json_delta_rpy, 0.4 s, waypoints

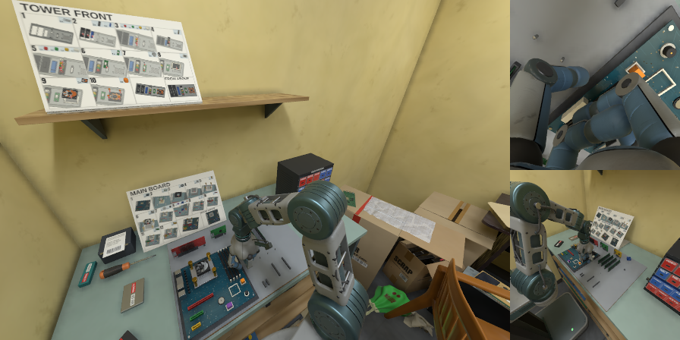R 412 -59 67, -1 0 -100, -1 100 0, 26, tips 0 -22 157, -17 0 122, 0 22 157, 23 0 93. Base. Camera 19 118 740, 76 -44 -48, -50 -87 0

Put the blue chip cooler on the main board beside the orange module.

{"arm": {"position": {"x": 13.2, "y": -8.8, "z": 1.1}, "rotation": {"roll": -0.1, "pitch": -0.2, "yaw": 0.0}, "thumb": {"thumb_x": 0.0, "thumb_y": -0.5, "thumb_z": -0.1}, "index": {"index_x": -7.3, "index_y": 0.0, "index_z": -15.5}, "middle": {"middle_x": 0.0, "middle_y": 0.5, "middle_z": 0.1}, "ring": {"ring_x": 0.8, "ring_y": 0.0, "ring_z": 4.9}}, "base": {"forward": -0.1, "left": 0.0, "turn_left": 0.0}}
